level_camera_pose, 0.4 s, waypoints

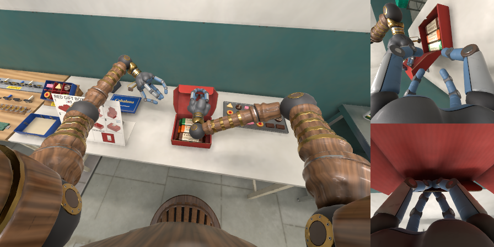R 90 597 649, 10 -1 99, -70 -71 6, 5, tips 0 -12 177, 11 -1 177, -1 13 177, -13 1 177. L -158 628 640, 70 55 -45, -71 54 -45, 70, tips 0 45 179, 45 0 179, 0 -44 179, -45 0 179. Base. Head 5 55. Camera 1683, 0 82 57, 100 0 0
R522649412510499599430429506005t500500500i500500500m500500500r500500500 L461657410570555455429554455070t500500500i500500500m500500500r500500500 B500500500 E500500

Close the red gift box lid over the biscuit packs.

R522642404511522597431431523010t500497500i502500500m500503500r497500500
